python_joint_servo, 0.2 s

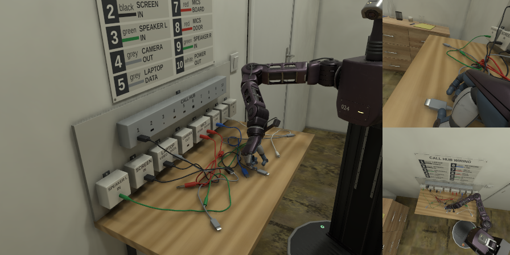R joints 89 47 -111 111 -128 31 -96, 500 -50 878, -12 47 -88, 98 19 -2, 17, tips 14 18 91, 14 59 92, 5 36 63, -8 34 56, -18 32 50. Torso joints 627. Base. Camera 1078 636 1422, -39 -83 -40, -90 44 -5
arm.servo_j([1.557, 0.823, -1.940, 1.936, -2.229, 0.537, -1.672])
arm.gripper.move(0.017)
arm.move_thumb(0.014, 0.018, 0.091)
arm.move_index(0.014, 0.059, 0.092)
arm.move_middle(0.005, 0.036, 0.063)
arm.move_ring(-0.008, 0.034, 0.056)
arm.move_little(-0.018, 0.032, 0.050)
torso.move(0.627)
base.move(0.000, 0.000, 0.000)

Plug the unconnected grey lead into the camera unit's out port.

arm.servo_j([1.532, 0.828, -1.927, 1.933, -2.267, 0.524, -1.657])
arm.gripper.move(0.016)
arm.move_thumb(0.014, 0.019, 0.091)
arm.move_index(0.014, 0.058, 0.092)
arm.move_ring(-0.009, 0.033, 0.056)
